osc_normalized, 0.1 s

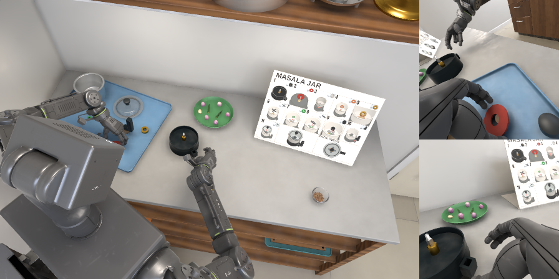R 516 99 56, 18 68 -71, 97 -25 0, 50, tips 12 8 105, 20 71 105, 5 71 105, -9 34 55, -18 33 50. L 351 412 27, -26 -7 -96, -40 92 4, 52, tips 13 -8 104, 19 -73 106, 5 -72 105, -8 -34 56, -18 -33 50. Base. Camera 43 -269 1082, 45 31 -83, 62 -78 5

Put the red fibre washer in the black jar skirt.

[0.000, 0.000, 0.000, 0.000, 0.000, 0.000, -0.25, 0.000, 0.000, 0.000, 0.000, 0.000, 0.000, 0.000, 0.000, 0.000, 0.000, 0.000, 0.000, 0.000, 0.000, 0.000, 0.000, 0.000, 0.000, 0.000, 0.000, 0.000, -0.09, 0.000, -0.011, 0.000, 0.000, 0.009, 0.000, 0.000, 0.011, 0.000, 0.000, 0.000, 0.000, 0.000, 0.000, 0.000, 0.000, 0.000, 0.000]
